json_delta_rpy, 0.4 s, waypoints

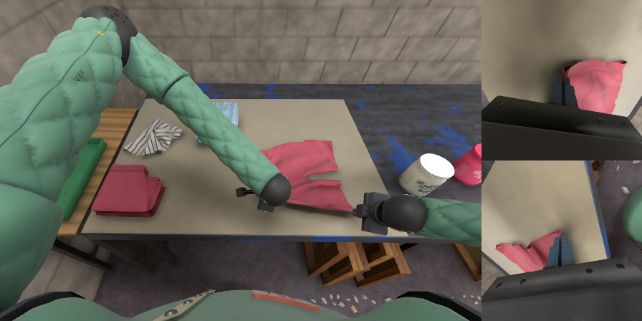R 427 -386 869, 41 0 -91, -89 21 -40, 3. L 496 -89 865, 42 0 -91, 89 -21 41, 3. Base. Head 0 52. Camera 136 -6 1521, 62 0 -79, 0 -100 0

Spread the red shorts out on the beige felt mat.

{"right": {"position": {"x": 8.6, "y": -0.2, "z": 23.8}, "rotation": {"roll": -0.7, "pitch": 3.4, "yaw": 1.3}, "grip": 0.05}, "left": {"position": {"x": 5.7, "y": 0.2, "z": 14.4}, "rotation": {"roll": -0.2, "pitch": 3.7, "yaw": 1.9}, "grip": 0.05}, "base": {"forward": 0.1, "left": -0.1, "turn_left": 0.0}}
